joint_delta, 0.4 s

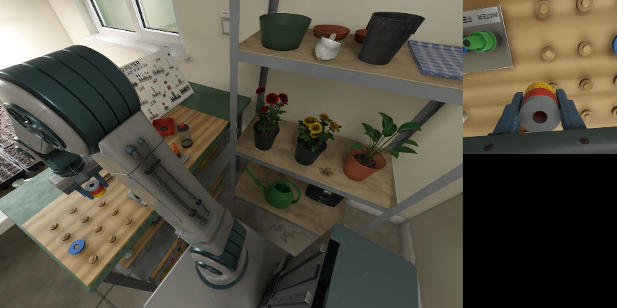R joints -13 18 -2 109 0 53 7, 506 89 945, 0 -1 -100, -6 100 -1, 41. Torso joints 449. Base. Camera -33 85 1458, 37 -55 -75, -83 -56 0

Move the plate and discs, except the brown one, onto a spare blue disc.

R404488536511487502621460
